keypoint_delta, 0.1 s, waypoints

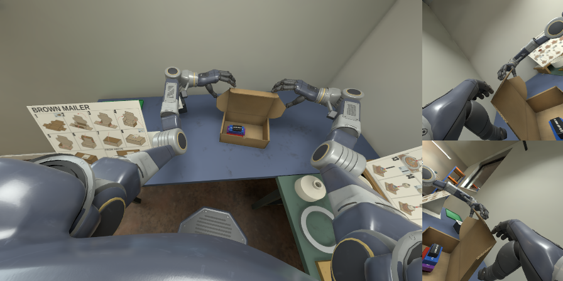R 307 433 501, -64 71 31, -63 -71 31, 82, tips 15 -2 125, 21 95 125, 4 95 125, -12 95 122, -27 95 107. L 66 429 548, 70 71 5, -71 71 -5, 81, tips 14 1 124, 21 -95 125, 4 -95 125, -12 -96 121, -28 -96 107. Base. Head 12 57. Camera 1427, 0 84 54, 100 0 0

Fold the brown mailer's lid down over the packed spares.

R476508496499497503505504502t500500500i500500500m500500500r500500500l500502500 L523511489503496500496502499t500500500i500500500m500500500r500501500l500500500 B500500500 E504499
